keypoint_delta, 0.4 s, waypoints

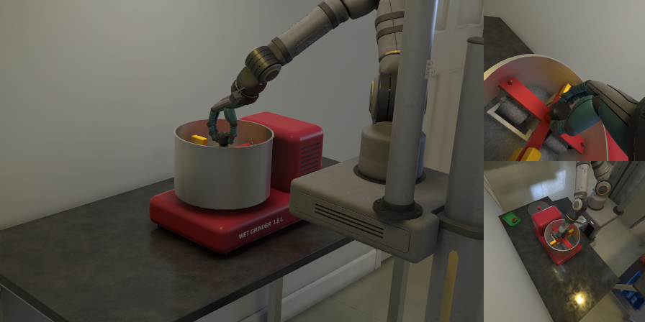R -26 500 1597, 1 100 -1, -72 2 69, 33, tips 13 16 104, 21 61 105, 5 62 105. Base. Camera 731, 1 33 94, 100 -4 0

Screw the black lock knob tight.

R500498501453502501545500501t501514498i499493499m500492498 B500500500
